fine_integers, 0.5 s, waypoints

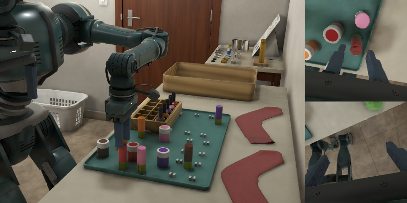R 310 -301 270, 0 0 -100, 0 -100 0, 110. L 413 -32 94, 0 0 -100, 17 -98 0, 40. Base. Camera 886 -786 520, -43 84 -33, 89 46 2
31004,-30100,26966,-31412,5,-2,11000,41277,-3202,9403,31263,2748,-10,4012,0,0,0

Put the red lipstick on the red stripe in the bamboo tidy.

31006,-30079,26970,-31412,9,-5,11000,41295,-3204,6782,31259,2751,-3,1712,-1,1,0
